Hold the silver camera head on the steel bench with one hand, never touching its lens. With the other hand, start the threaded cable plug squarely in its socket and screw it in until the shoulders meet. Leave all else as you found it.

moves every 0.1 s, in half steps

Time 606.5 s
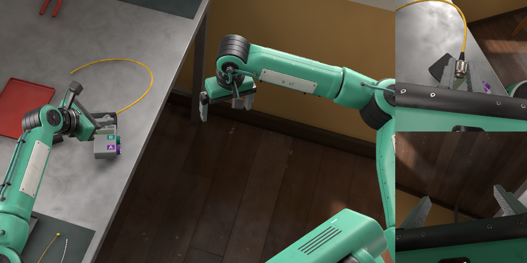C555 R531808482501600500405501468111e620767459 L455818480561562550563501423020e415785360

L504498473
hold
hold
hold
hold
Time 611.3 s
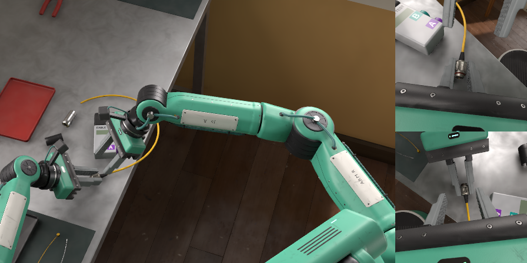C555 R454817447444579475459500591051e577782449 L451834446572561533541500409020e408792336

hold
L502498497
hold
hold
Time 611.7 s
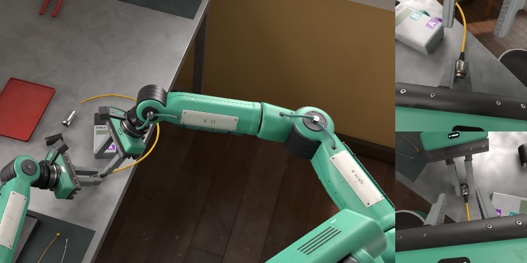C555 R454817447444579475459500591051e577782449 L451834446572561533541500409020e408792335

L503498500500500500514
hold
hold
hold
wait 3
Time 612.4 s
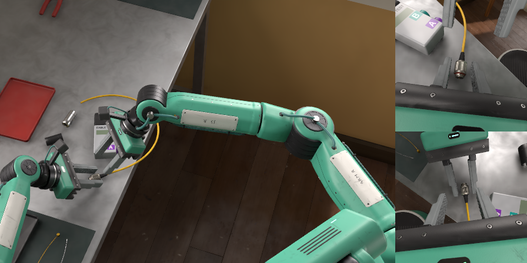C555 R454817447444579475459500591051e577782449 L451834446572561533541500409034e408792336

hold
L500494497
L493484493
L482470490502502501500
L469450488504508505500
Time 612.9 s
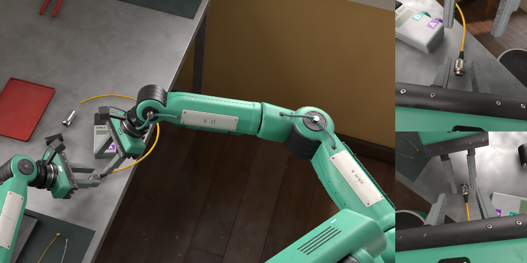C555 R454817447444579475459500591051e577782449 L448831445572561532541500409034e408792334

L459440493506518509517
L459448510515538517500
L465464529524558524500
L473478539527566528500e528484607
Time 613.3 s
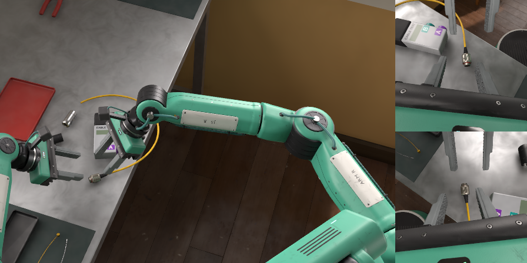C555 R454817447444579475459500591051e578782449 L439821448572566520514514402051e410789344

L476486542528568529500e535480607
L477488543528568529500e542476607
L477492543527566531500
L478492546529566532500
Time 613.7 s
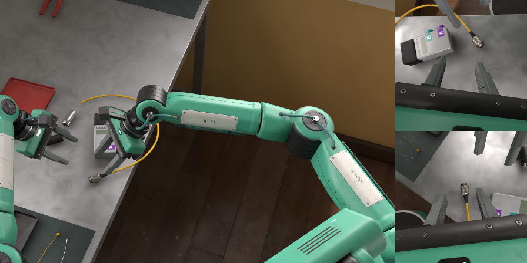C555 R454817447444579475459500591051e577782449 L433819457562578502463532413051e417784365

L478494548529568532500
L480496550527568531500
L482496551527568531500
L485500553530568531500e557474564
